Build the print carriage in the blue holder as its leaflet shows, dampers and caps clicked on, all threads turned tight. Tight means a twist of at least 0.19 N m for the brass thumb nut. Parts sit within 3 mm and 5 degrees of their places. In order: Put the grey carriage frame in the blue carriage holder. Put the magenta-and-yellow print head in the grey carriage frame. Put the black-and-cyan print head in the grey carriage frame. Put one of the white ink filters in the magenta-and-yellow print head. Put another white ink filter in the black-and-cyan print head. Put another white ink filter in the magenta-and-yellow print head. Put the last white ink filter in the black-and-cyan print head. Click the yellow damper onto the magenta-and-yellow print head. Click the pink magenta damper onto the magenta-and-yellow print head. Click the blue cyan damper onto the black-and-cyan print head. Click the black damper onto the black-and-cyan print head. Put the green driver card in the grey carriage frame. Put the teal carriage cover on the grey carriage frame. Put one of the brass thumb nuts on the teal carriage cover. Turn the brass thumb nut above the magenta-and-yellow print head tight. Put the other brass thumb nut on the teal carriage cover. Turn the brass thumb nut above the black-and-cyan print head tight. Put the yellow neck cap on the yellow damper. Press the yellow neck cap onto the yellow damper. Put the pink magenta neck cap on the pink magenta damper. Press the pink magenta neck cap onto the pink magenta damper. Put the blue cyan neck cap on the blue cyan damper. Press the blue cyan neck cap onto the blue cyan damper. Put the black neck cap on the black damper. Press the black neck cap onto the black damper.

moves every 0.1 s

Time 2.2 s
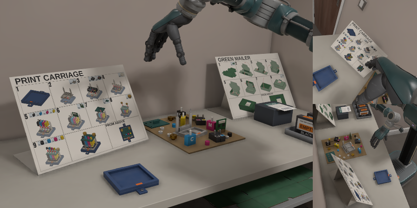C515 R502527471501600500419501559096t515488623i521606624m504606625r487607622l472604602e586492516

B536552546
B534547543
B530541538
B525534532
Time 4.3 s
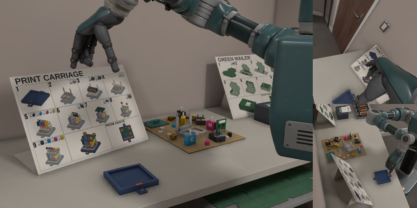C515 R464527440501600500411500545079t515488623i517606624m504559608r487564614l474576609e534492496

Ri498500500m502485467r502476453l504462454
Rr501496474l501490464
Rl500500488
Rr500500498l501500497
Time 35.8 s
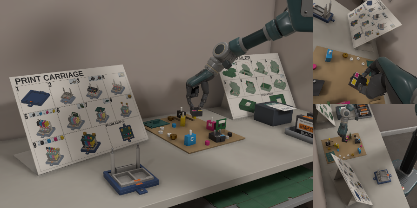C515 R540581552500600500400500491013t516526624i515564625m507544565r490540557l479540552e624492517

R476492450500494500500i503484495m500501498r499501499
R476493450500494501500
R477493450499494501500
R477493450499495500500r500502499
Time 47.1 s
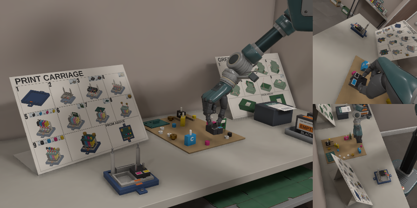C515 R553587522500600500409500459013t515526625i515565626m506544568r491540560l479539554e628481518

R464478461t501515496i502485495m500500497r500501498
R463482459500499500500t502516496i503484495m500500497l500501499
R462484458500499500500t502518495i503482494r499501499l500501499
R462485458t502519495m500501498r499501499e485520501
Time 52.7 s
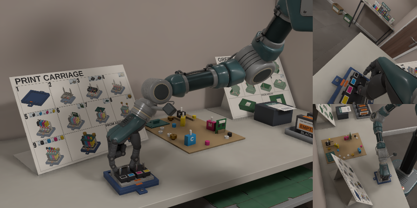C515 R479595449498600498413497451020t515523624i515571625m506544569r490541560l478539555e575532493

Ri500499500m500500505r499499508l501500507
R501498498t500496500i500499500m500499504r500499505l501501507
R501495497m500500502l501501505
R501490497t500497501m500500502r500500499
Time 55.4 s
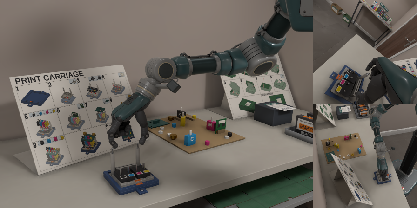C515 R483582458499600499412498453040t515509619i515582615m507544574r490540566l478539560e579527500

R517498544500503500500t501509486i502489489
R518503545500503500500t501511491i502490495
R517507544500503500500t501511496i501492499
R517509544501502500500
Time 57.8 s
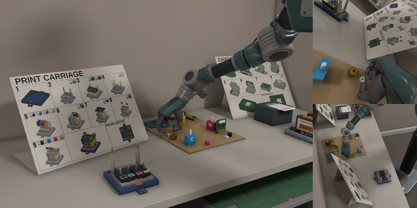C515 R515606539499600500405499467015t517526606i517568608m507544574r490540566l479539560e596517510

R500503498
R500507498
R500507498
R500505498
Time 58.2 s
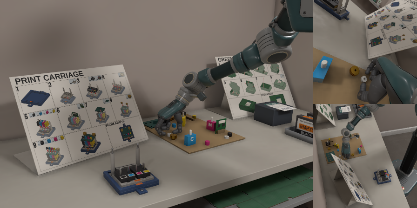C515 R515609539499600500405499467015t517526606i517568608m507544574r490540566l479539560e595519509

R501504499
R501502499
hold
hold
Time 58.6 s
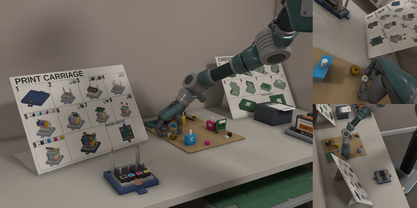C515 R515609539499600500405499467015t517526606i517568607m507544574r490540566l479539560e594519509

Rt500501500i500499500
Rt500505500i500496500
hold
Ri500496501
Ri500496501
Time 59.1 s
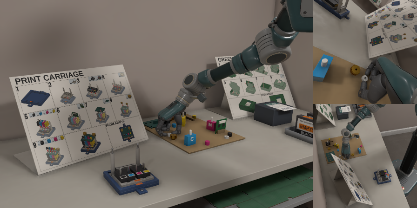C515 R515609539499600500405499467008t517531606i518563607m507544574r490540566l479539560e594519509

Ri500496501
Rt500502500i500495500
Rt500503500i500495500
Rt500501500i500499500
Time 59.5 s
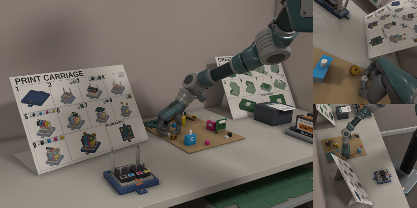C515 R515609539499600500405499467005t517532607i518559608m507544574r490540566l479539560e594519509

R501501498500500499500t500501499i500499499m500500499r500500499l500500499
Rm500500497r500500497l500500498
R501497498t501502499i501497499l500500497
R501492498i500497500m500500497r500500497
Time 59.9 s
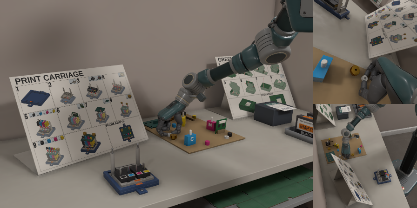C515 R515609539500600500405500467004t518532606i518560607m507544571r490540563l479539557e594519509

R500482494500499500500
R498474488500497500500m500500497r500501498l501501498
R494471475500493500500
R490472462500488500500
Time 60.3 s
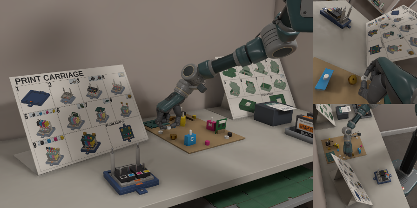C515 R513599532500600500408500461004t518533606i518560608m507544568r490541561l479540555e599515512

R488476451500485500500e503490506
R487480447500484500500e498493504
R486485445500484500500e493499501
R487488444499484500500e489504499
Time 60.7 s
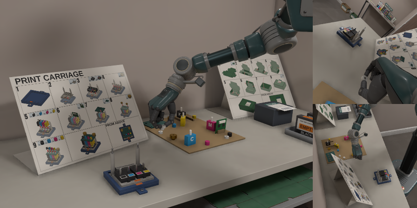C515 R507591510500600500420500440004t518533606i518560608m507544568r490541561l479540555e599512514

R486490444499483500500
R486491443500483500500
R486492443500484500500
R487493443499484500500
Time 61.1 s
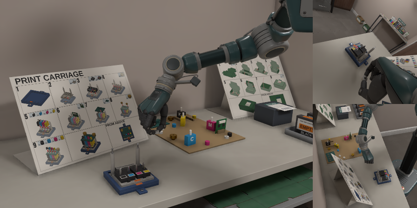C515 R500588486500600500437500423004t518533606i518560608m507544568r490541561l479540555e592515512

R486495443499484500500
R487498443500484500500
R487503447500485500500
R489509452500486500500
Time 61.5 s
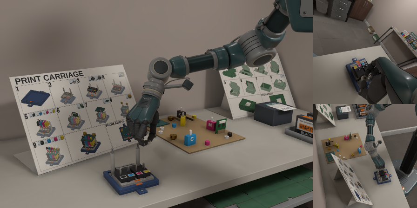C515 R494588464500600500456500410004t518533606i518560608m507544568r490541561l479540555e581521506

R492515464500490500500
R495519477500494500500e485508487
R498518489
R500512495
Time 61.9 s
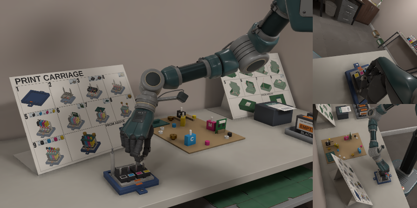C515 R492595456500600500463500407004t518533606i518560608m507544568r490541561l479540555e573525501

R501506498
R501502499t499501500i501497498r500500499
hold
hold
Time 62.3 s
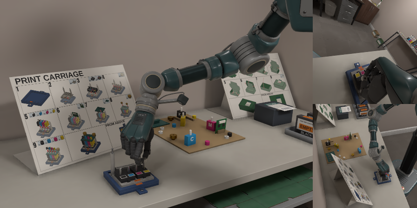C515 R492596456500600500463500407004t517532607i519559608m507544568r490541561l479540555e573526500

R500501499500499500500
R500502499
R500502499
R501503498500500501500
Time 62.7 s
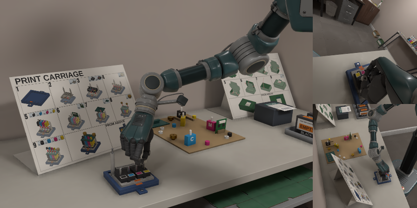C515 R492597456500600499464499407004t517532607i519559608m507544568r490541561l479540555e573526500

R501505498
R501506499
R500506499
R500507499
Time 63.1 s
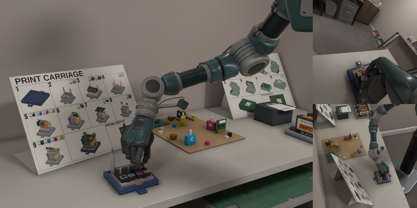C515 R492600455499600499464499407004t517532607i519559608m507544568r490541561l479540555e573527499

R500506499
R500504499
R500502499500500500500
hold
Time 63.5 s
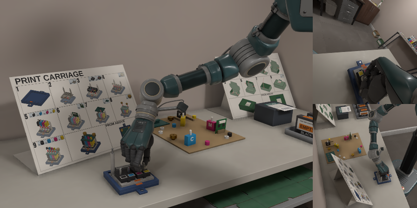C515 R492601456499600499464499407004t517532607i519559608m507544568r490541561l479540555e573527498

hold
hold
Rt500501499i500499499
Rt501500500i500499500
Rt500499500i500501500
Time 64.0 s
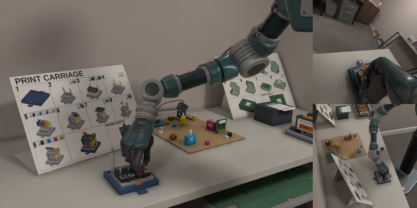C515 R492601456499600499464499407005t518532607i518560608m507544568r490541561l479540555e573528498

Rt500498500i500502500
Rt500497500i500502500
Rt500496500i500503500
Rt499495500i499506500m500500502r500500502l500500502
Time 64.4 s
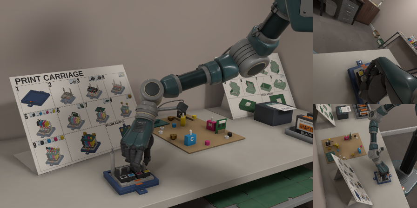C515 R492601456499600499464499407010t518528607i518563608m507544568r490541561l479540555e573527498

Rm500500504
Ri499504500m500500505r500500503
Rl500500502
R501496498m499500503r500500502
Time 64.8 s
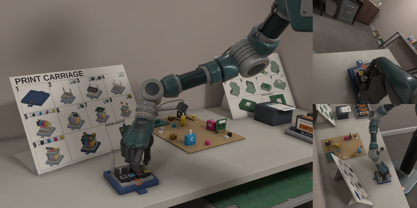C515 R492601456499600499464499407015t517525607i517568608m507543573r490541564l479540558e573527498

R501490498r500500502l500500502
R503481502500502500500
R507471507500505500500r500499501
R514469516500510500500l500499501
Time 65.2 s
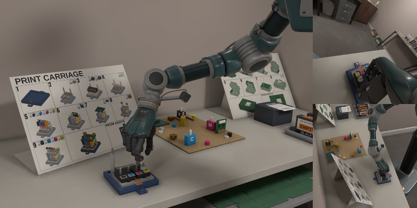C515 R493592458499600499459499409015t517525607i517568608m506543575r490540566l478540559e576525502

R522475525500515500500
R526484533500518500500
R527492537500519499500
R524498540500520499500
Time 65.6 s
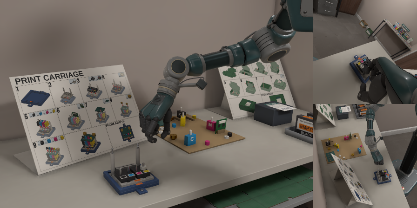C515 R505586473500600499436499423015t517525607i517568608m506543575r490540566l478539560e592518510

R521502541500520500500e534481513
R518505542500520500500e529481510
R516507543500519500500
R513508544501519500500
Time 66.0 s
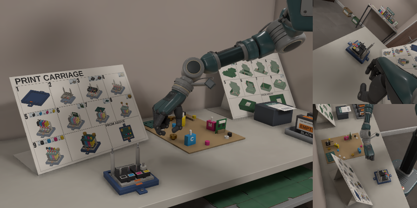C515 R512589491499600499417499444015t517525607i517568608m506543575r490540566l478539560e605510514

R510509545501520500500
R506509545500520500500
R503509545500520500500
R500508545501520500500
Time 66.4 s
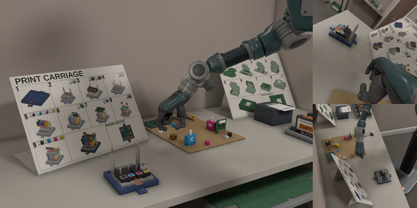C515 R515593511500600499404499471015t517525607i517568608m506543575r490540566l478539560e610508514

R497509545501519500500
R494510544501519500500
R491510544501520500500
R489511542500520500500
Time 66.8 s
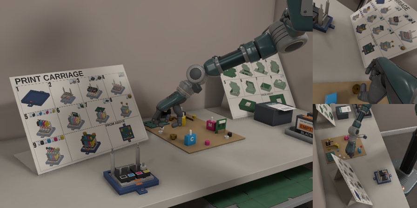C515 R512598531500600499400500500015t517525607i517568608m506543575r490540566l478539560e607510513

R487511541501518501500
R487513535501515500500
R488513527501510500500
R492512517
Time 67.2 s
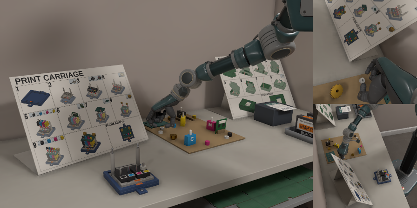C515 R507604545500600499402500518015t517525607i517568608m506543575r490540566l478539560e598516511

R497511507501501500500
R500507500
hold
hold
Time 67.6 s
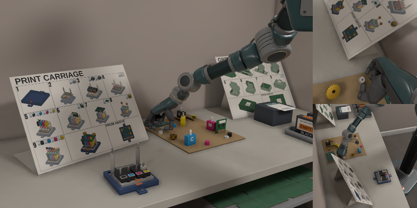C515 R507606546500600500402500519015t517525607i517568608m506543575r490540566l478539560e594518509

hold
R500499498
hold
hold
R500498498
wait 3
R501499497
R502500497
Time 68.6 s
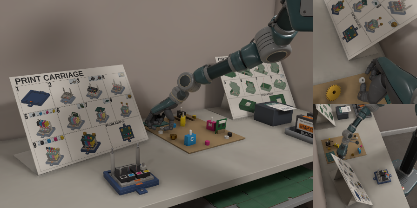C515 R506606546500600500402500519015t517525607i517568608m506543575r490540566l478539560e594518509

R502502497
R501504498
R501506498
R500505498
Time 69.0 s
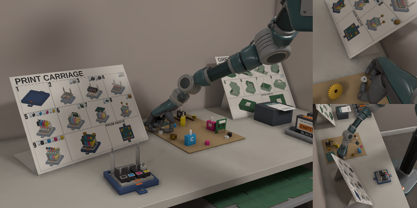C515 R507609546500600500402500519015t517525607i517568608m506543575r490540566l478539560e594519509

R501504498
R500502498
hold
hold
Rt501503500i500498501
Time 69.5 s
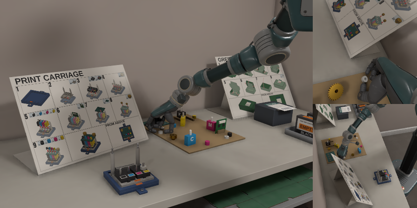C515 R507609546499600500402500519015t517525607i517568607m506543575r490540566l478539560e593520508

Rt501505500i500495501
hold
Rt500503500i500495500
Rt500502500i501495500
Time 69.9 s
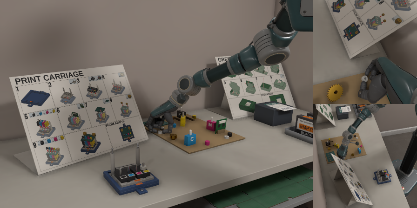C515 R506609546499600500402499519008t518530607i518563608m506543574r490540566l478539560e593520508

Ri501495500
Rt500502500i500495500
Rt500499499i500499499m500500499l501500499
R502500498t500500499m500500497r500501498l501501498
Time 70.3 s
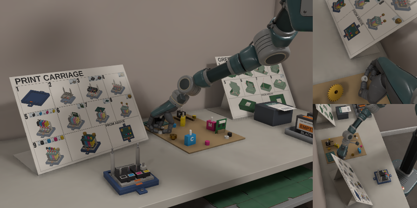C515 R506609546499600500402499519006t517531607i518560608m506543574r490540566l478539560e593520508

R502496498t500503499i500498499r500500497l501500497
R502490498501501500500m500500497r500500497
R500481497501502501500m500500497r500500497l500500498
R499473494500503501500l500501498
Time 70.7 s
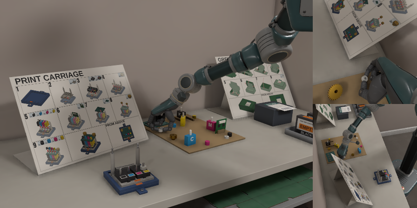C515 R507606545499600500402499520005t517532606i518560608m506543570r490540562l479539557e596518510

R497465486499508500500r500501498e518488508
R495462478499513499500t501501499m500500499e520493504
R492465468500516500500e516502498
R490470460500518500500
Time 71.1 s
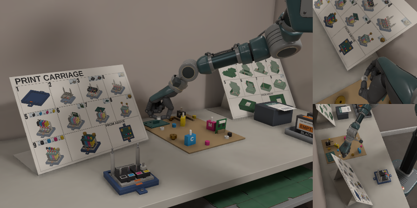C515 R504591537499600500406499535005t518532606i518560608m506543569r490541561l479540555e604515511

R488478454500519500500
R487485452500520500500
R487491450500520500500
R487494450500519500500
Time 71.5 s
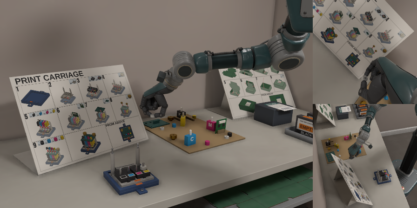C515 R499584518499600500420499560005t518532606i518560608m506543568r490541561l479540555e602525503

R487497450500519500500
R487499449500519500500
R487500449500519500500
R487499449500519499500
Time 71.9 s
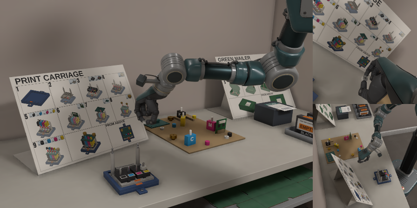C515 R493583497499600500440499580005t518532606i518560608m506543568r490541561l479540555e591538488

R487499449500518499500e467518462
R487500449500518500500e467514461
R488501449500519500500e467511459
R488502449500519500500e465507461
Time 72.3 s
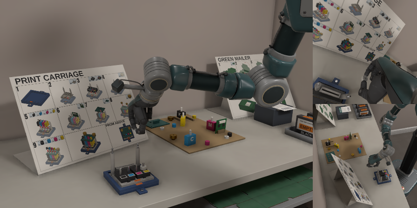C515 R486583476499600500465500594005t518532606i518560608m506543568r490541561l479540555e577545471

R487505450500519499500e465503460
R487508451500518499500e467501457
R488512454500517500500e471498460
R490516459500514500500e473494471
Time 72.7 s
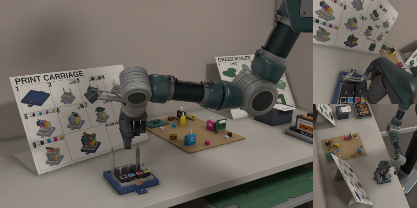C515 R480586456499600500491500600005t518532606i518560608m506543568r490541561l479540555e563545454

R493519471500510500500e479493485
R497521482500506500500e485494495
R499517492e491496502
R500511497e495497504
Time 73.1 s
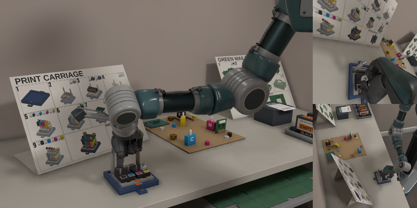C515 R478594447499600500501500600005t518532606i518560608m506543568r490541561l479540555e556543451

R500505500e498499503
R501502500e499500502
hold
Rt499500500i501497499
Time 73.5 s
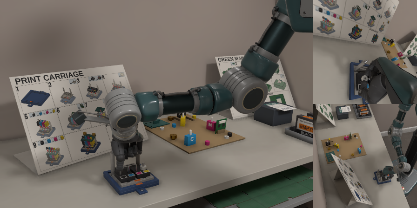C515 R478596447499600500501500600005t518532606i518560608m506543568r490541561l479540555e556543452

hold
hold
hold
R501500500
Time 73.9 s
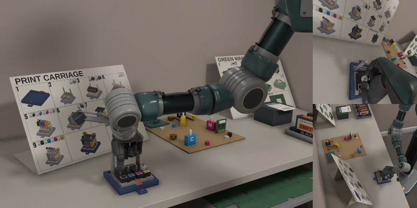C515 R478596447499600500501500600005t517531607i519559608m506543568r490541561l479540555e556543452

hold
hold
R501500499
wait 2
R501500499
R501502499e496497504
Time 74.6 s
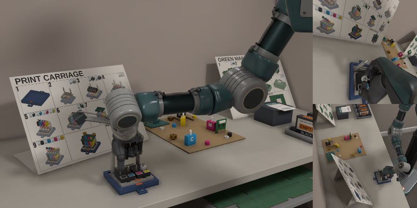C515 R478596448499600500501500600005t517531607i519559608m506543568r490541561l479540555e556543452

R501503499e494496507
R500503499e495497505
R500504499
R500506499
